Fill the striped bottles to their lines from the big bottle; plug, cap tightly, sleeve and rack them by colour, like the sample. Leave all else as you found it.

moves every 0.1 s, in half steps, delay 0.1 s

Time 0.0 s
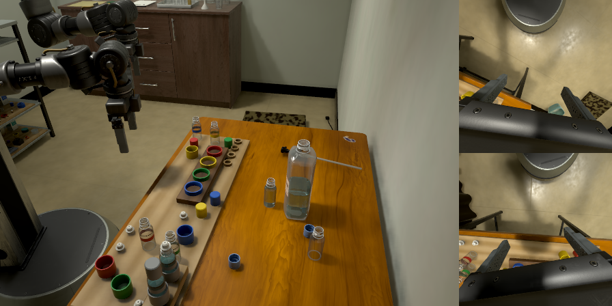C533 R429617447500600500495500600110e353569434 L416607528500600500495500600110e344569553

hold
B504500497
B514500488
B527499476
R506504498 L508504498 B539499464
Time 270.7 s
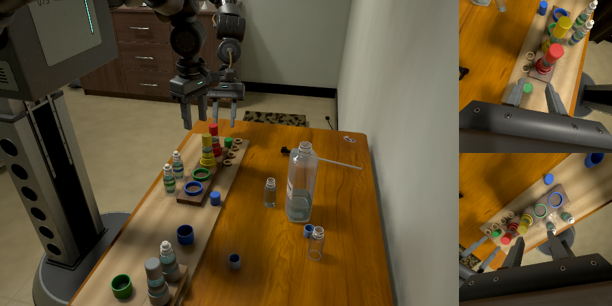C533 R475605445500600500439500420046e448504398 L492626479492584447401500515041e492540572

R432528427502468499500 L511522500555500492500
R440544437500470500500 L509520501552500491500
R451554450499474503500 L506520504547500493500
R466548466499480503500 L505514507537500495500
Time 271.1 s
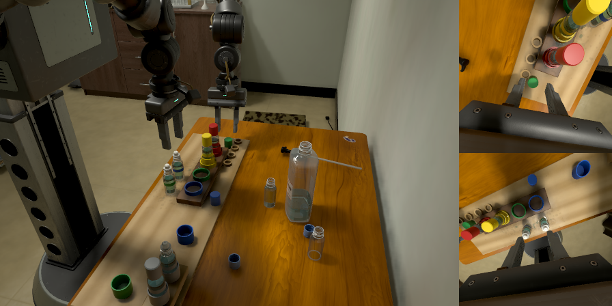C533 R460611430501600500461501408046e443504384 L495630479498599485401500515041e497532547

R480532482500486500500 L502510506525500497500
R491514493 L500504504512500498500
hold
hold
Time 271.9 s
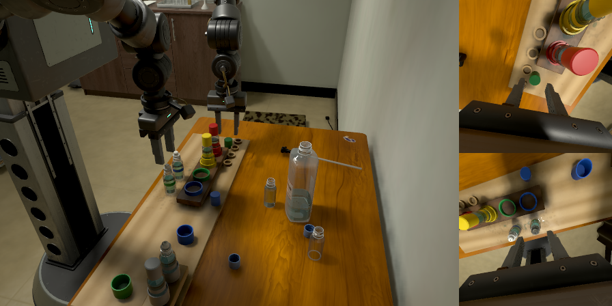C533 R457617426500600500468500405046e443509379 L495632480500600500401500515041e497530532

hold
R500510500 L500510500
R500522500 L503522501502500499500
R500544500 L503534501
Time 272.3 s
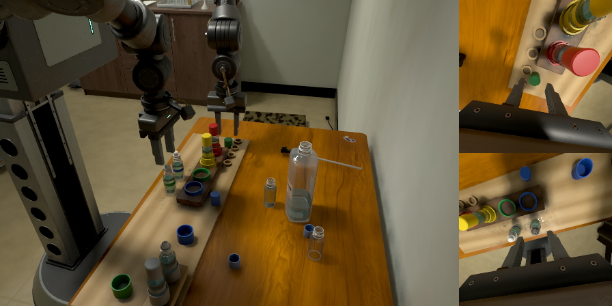C533 R457618426500600500468500405046e443509379 L495633480500600500401500515041e497531532

R501560502 L503540501
R501568502e516570498 L501536502
R500562500e511568496 L501524502500500500469
R497544499e506550493 L500512500
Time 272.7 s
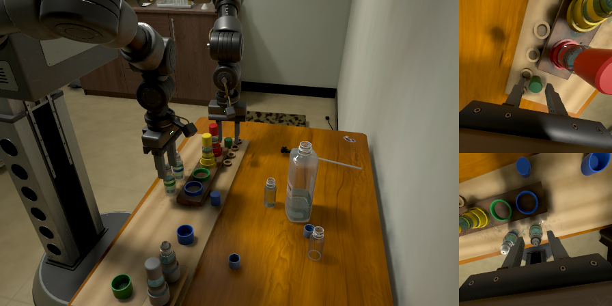C533 R457630426500600500468500405046e446519380 L495640481500600500401500515041e497536531

R497526499
R500510500
hold
hold
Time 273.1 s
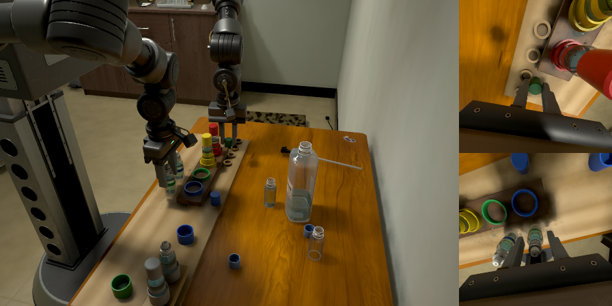C533 R457635426500600500468500405046e447526379 L495641480500600500401500515025e497537530

R500498500500500500478
hold
hold
hold
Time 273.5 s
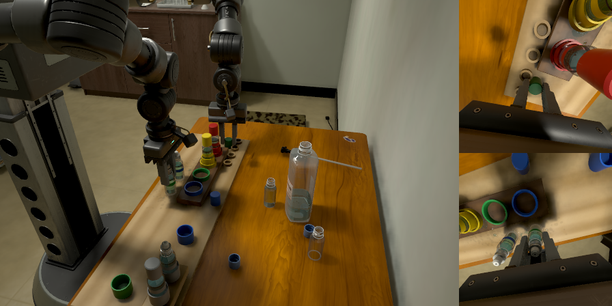C533 R457635426500600500468500405029e447526379 L495641480500600500401500515025e497537530

L500498500
R500500500500500500495 L500486500500496500500
R500498500 L500468500500492500500
R499486496 L500440500500484500500
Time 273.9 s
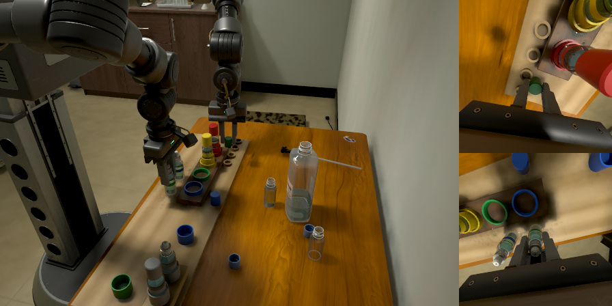C533 R457635426500600500468500405029e447526379 L495640480500600500401500513025e497536531

R496468489 L498416501500478500500
R491438476 L497396499500474500500
R487416466 L495394498500472500500
R484402457 L486406490501470502500e489432504
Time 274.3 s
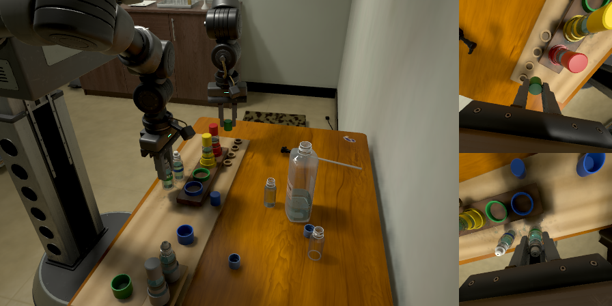C533 R456626423500600500468500405029e445521376 L495622480500600500400500498025e496526534

R485406454e448418460 L470426477501470502500e486446486
R489428466 L448454458502472499500
R493450477 L431474442502470499500
R496478489 L420494434500470500500
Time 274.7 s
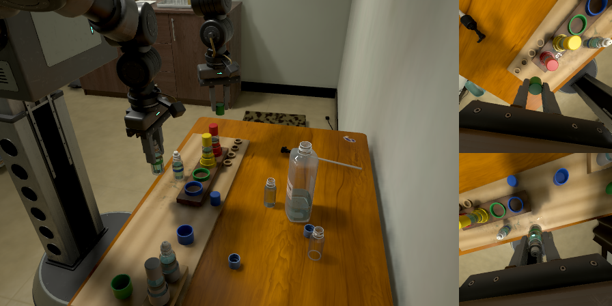C533 R453609415500600500468501405029e435506368 L488609475500600500403500477025e494516532

L416504431501470502500
L418518435500470500500
R500500500 L424532441500470500500e477514417
L443556455498470501500e481524432
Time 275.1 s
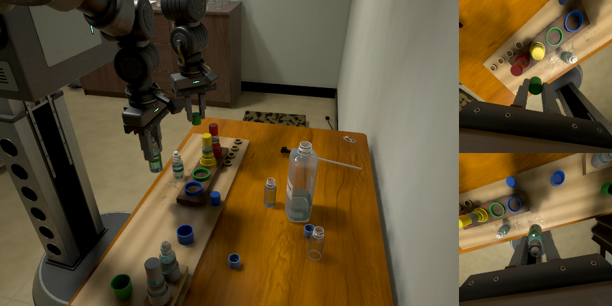C533 R453608414500600500468500405029e434504367 L472611461500600501410500457025e491518515

L461578470498470501500e489550449
L479598484498470501500e499576468
L493604494500472500500e501592480
L500592500500478500500e502588493
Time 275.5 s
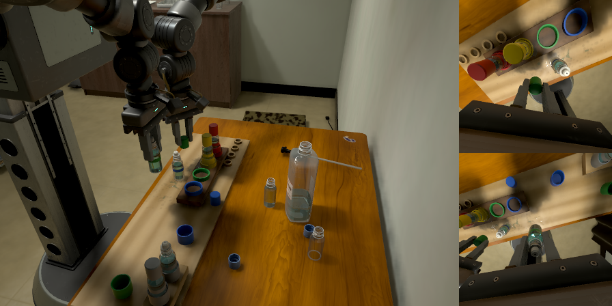C533 R453608414500600500468500405029e434504367 L464627456500600500420500439025e489527504

L499576503500482500500
L500548500
L500526500499496498500
L500510500
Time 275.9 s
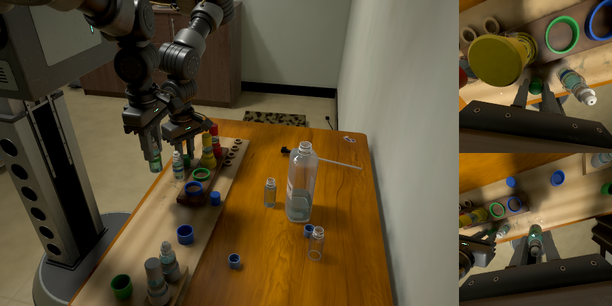C533 R453608414500600500468500405029e434504367 L464641456499600500427500431025e489541503

hold
hold
hold
hold
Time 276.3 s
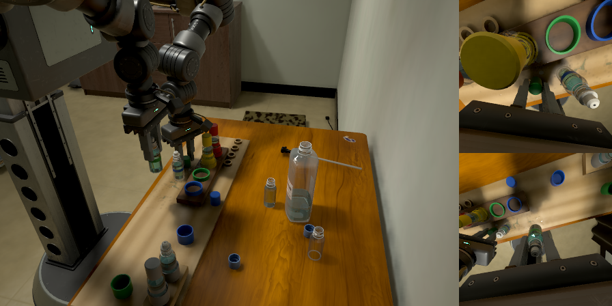C533 R453608414500600500468500405029e434504367 L464641456500600500427500431025e488542502

hold
hold
hold
hold
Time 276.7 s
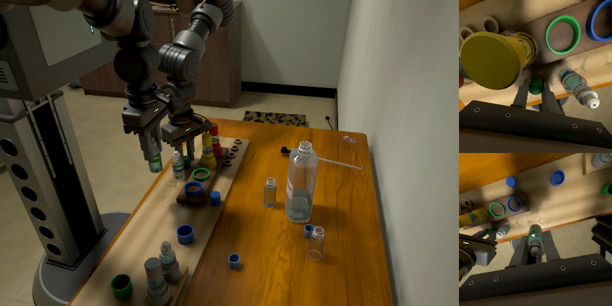C533 R453608414500600500468500405029e434504367 L464641456500600500427500431025e488542502

hold
hold
hold
hold
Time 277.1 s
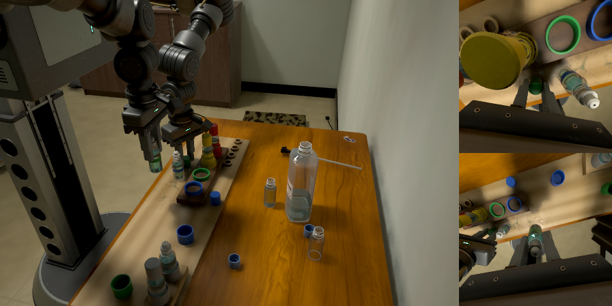C533 R453608414500600500468500405029e434504367 L464641456500600500427500431025e488542502

hold
hold
L500500500500500500516
hold
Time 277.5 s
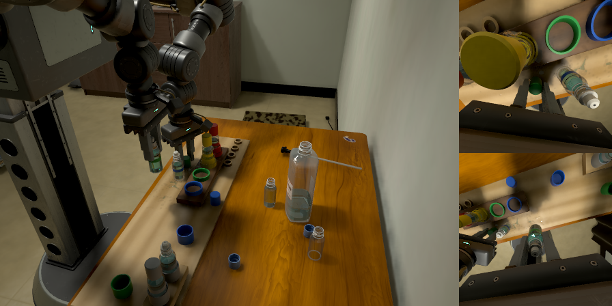C533 R453608414500600500468500405029e434504367 L464641456500600500427500431025e488542502

hold
hold
hold
L501498502
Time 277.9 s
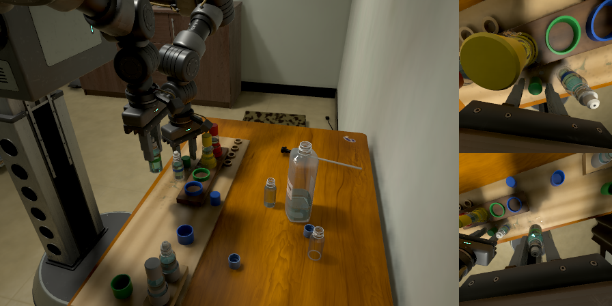C533 R453608414500600500468500405029e434504367 L464641456500600500427500431041e488542502

L501484502
L500466500
L500440500496502501500
L503422501492504501511
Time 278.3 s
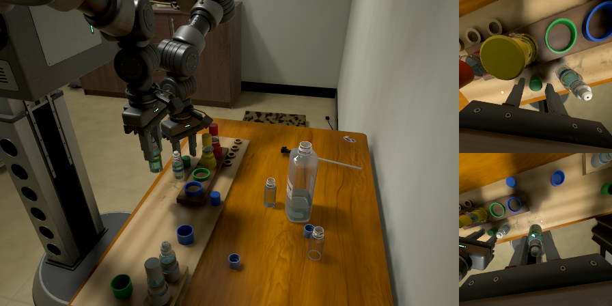C533 R453608414500600500468500405029e434504367 L464637456500600500427500431041e489540503

L506422504482510503500
R501498502 L509436507469518503500
R507490512 L512452510456524504500
R514478527 L516460513449528502500
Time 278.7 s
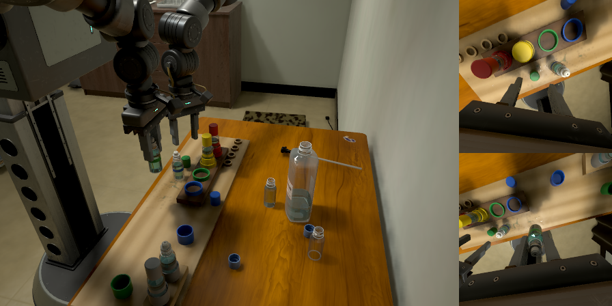C533 R453607414500600500468501405029e434504367 L466623456498599484422489439052e493531514

R526468552498500501500 L514464514446528499500
R538464573 L514464514445528497500e510538657
R548474593 L516464513446526493500
R553488602e544494599 L516462513445526491500
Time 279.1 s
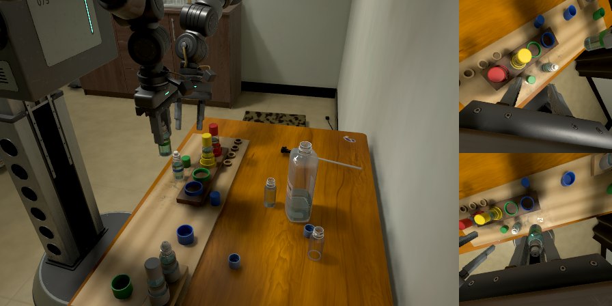C533 R459601425500600499468499405029e437500375 L469615459493587451411472463052e497536544

R555496607502498499500 L516460513445524489500
R557500607 L516460515444522487500
R553504602 L515460516443520485500
R546508589500500500500 L515462516442518483500
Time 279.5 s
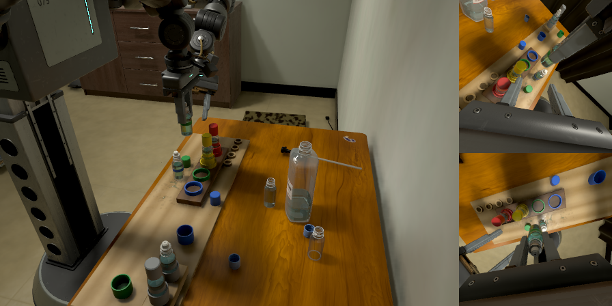C533 R469601444500600500469500405029e446500395 L471608461489567427406470486052e492548572

R533510565 L515474518442516483500
R520512537 L515486518442514481500
R509508514 L515502518444510481500
L515512516445508478500
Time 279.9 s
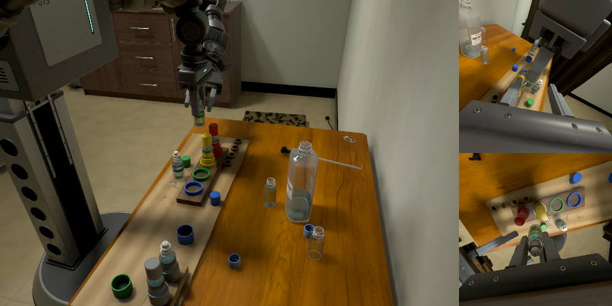C533 R476603459499600500469500405029e450504409 L475602466486531406402483509052e481560590

R499500498 L511520507451504482500
L507524489460502485500
L497520458476502492500e505550456
L491512435488500496500e517538442
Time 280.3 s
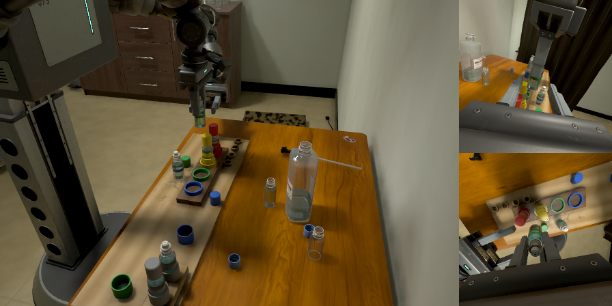C533 R476603459500600500469500405029e450505410 L477606466485503401401499515052e474574592

L488504428
L489504438
L493500458
L495500476
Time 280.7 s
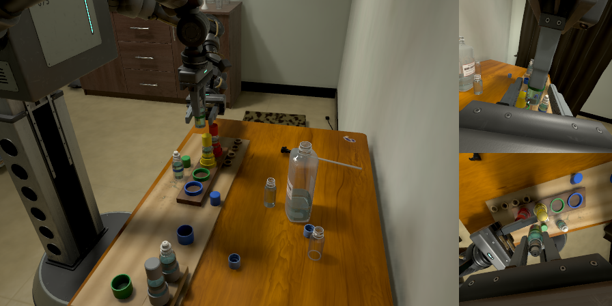C533 R476603458500600500469500405029e450505410 L475607453485500401401500515052e477580581

L498500490
L499500496
hold
hold
